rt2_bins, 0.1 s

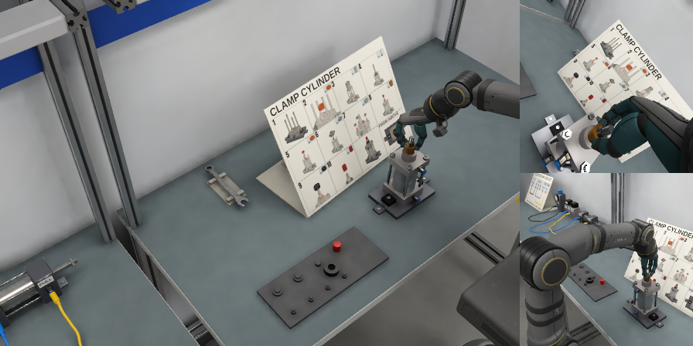R 461 83 181, -9 -2 -100, 96 25 -10, 18, tips 12 22 105, 19 54 105, 6 52 105. Base. Camera -191 990 1220, 56 -40 -72, -61 -79 -3

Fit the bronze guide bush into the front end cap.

0 128 128 128 128 128 128 246 128 128 128 128 128 128 128 128 128 128 128 128
